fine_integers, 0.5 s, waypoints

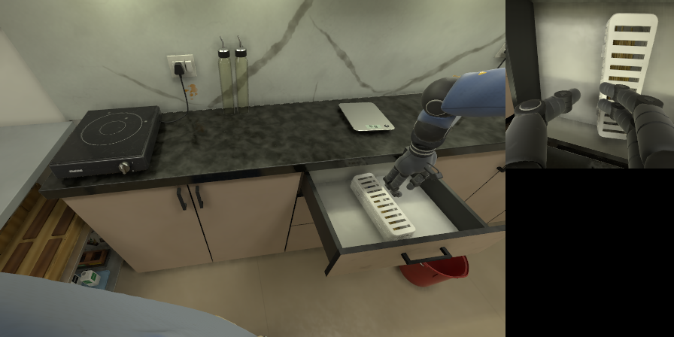R 828 -121 763, 14 -15 -98, -67 71 -21, 29, tips 0 -27 177, 15 25 178, -15 25 178. Base. Camera 124 41 1361, 58 39 -71, 55 -83 -1
82841,-12120,76268,-11336,28358,-2961,2898,0,-2674,17691,1517,2474,17782,-1517,2472,17814,0,0,0

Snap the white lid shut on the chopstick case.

83045,-12165,72534,-11483,28206,-3024,5943,0,-4157,17682,1517,4066,17776,-1517,4065,17807,-3,-17,-4
